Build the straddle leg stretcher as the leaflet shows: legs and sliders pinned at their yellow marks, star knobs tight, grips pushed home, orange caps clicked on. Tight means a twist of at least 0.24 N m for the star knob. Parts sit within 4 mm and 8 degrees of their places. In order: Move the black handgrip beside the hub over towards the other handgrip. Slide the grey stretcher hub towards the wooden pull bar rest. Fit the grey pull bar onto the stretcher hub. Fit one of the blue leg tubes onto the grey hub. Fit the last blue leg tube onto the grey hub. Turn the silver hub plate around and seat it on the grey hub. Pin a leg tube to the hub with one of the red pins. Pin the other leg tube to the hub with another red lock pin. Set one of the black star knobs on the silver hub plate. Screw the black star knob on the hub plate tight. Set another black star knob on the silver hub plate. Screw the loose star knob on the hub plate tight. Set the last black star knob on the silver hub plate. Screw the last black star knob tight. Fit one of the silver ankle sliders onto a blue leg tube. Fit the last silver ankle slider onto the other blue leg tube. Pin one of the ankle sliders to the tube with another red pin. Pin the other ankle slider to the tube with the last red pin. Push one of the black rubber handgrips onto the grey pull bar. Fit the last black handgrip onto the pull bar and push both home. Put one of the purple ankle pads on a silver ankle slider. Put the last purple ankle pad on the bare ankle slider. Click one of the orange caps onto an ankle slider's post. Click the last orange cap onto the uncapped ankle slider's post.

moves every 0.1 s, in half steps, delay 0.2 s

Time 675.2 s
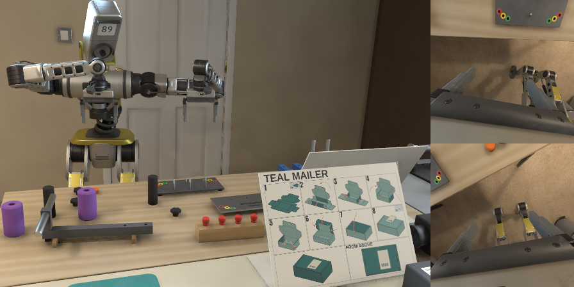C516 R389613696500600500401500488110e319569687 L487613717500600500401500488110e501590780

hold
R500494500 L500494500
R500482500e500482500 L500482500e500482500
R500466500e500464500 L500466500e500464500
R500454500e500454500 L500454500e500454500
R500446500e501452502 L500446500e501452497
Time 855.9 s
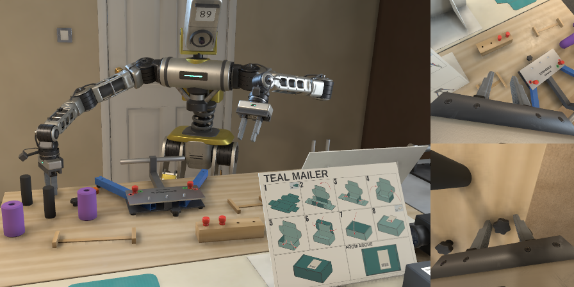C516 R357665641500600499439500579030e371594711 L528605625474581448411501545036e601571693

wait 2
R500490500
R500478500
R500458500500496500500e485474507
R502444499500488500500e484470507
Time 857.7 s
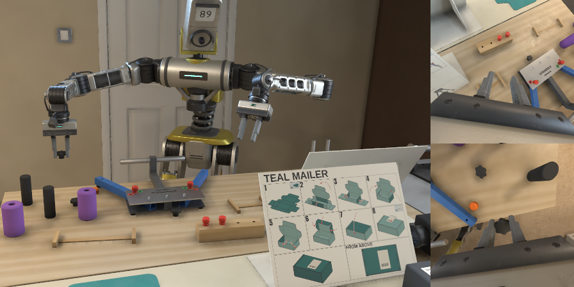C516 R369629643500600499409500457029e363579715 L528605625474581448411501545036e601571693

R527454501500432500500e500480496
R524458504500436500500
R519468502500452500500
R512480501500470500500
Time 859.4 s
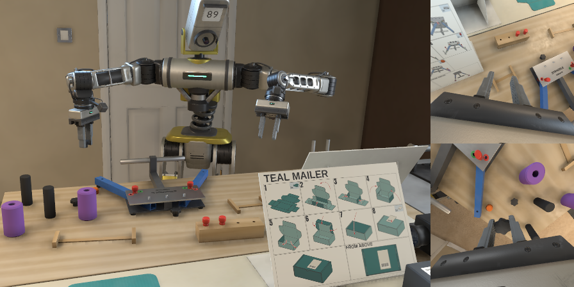C516 R400616624501600499473500404029e376574687 L552605636485581444404501527036e612571721

B500500568
B500500561
B500500551
B500500539
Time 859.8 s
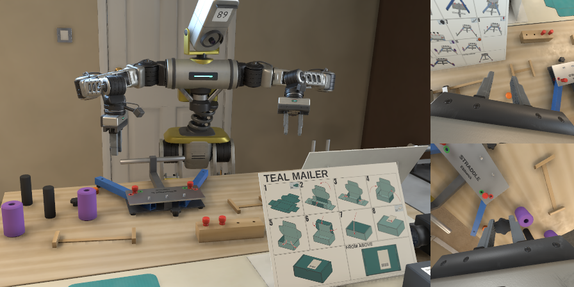C516 R429616609500600500494500400029e391574666 L575605653497581441400500505036e616571748

B500500524
R497500499 L499500498 B500500510
R496500500 L497500497
hold
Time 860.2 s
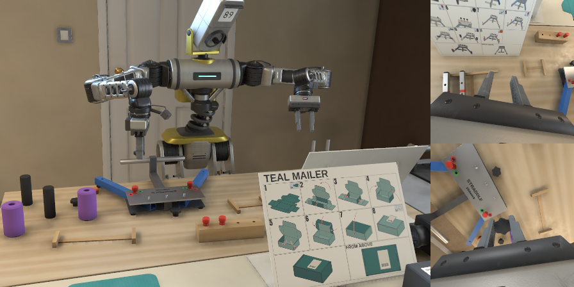C516 R445616604500600499505499400029e399574659 L585605663503581441400500495036e616571759

hold
hold
hold
hold
hold
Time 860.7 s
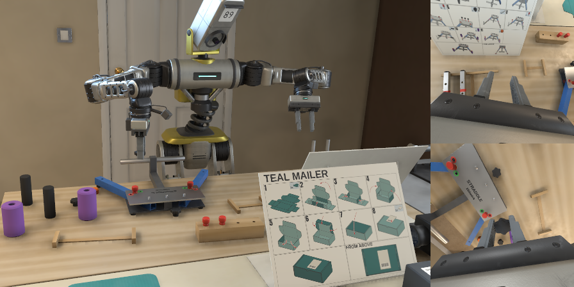C516 R444616604501600499504499400029e398574659 L585605662503581441400500495036e616571758

R503504503500490500500
R508508507500478500500
R512514512500460500500
R519520518500446500500
R523524520500436500500
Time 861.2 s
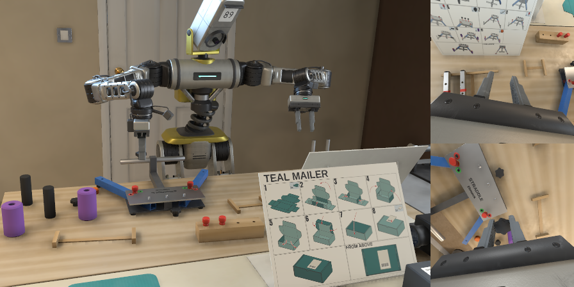C516 R445618606501600500521499402029e398575659 L585605662503581441400500495036e616571758

R524526520500430500500
R523528520500430500500
R523528522500430500500
R523528522500430500500
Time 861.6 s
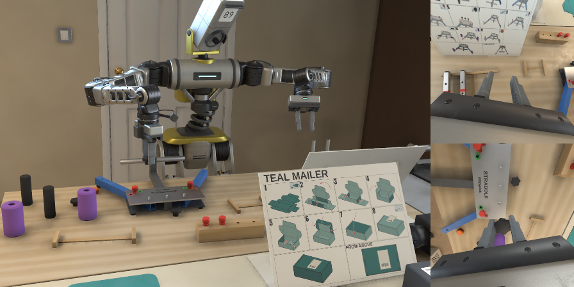C516 R450623610501600500561499420029e398577660 L585605662503581441400500495036e616571758

R523528520500430500500e502502499
R522528519500430500500
R522528519499428498500
R522530519499428498500
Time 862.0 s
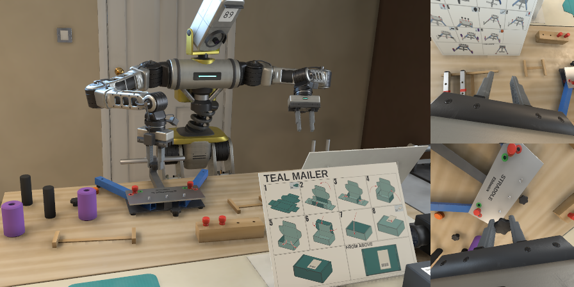C516 R455630615500600500595500468029e398579660 L585605662503581441400500495036e616571758

R520532519498430501500
R518534516498430501500
R516536515500432500500
R511540510500442500500
